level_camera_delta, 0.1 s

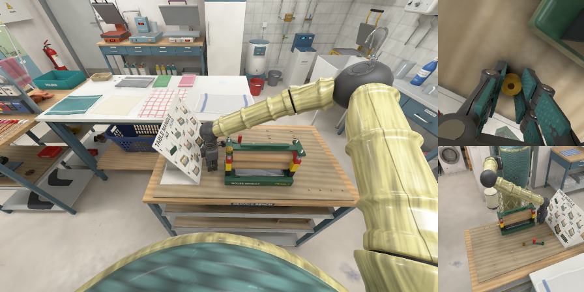R -38 654 504, 1 100 0, 25 0 -97, 22. Base. Camera 686, 0 71 70, 100 0 0

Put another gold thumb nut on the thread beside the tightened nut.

R499488500500500500496 B500500500
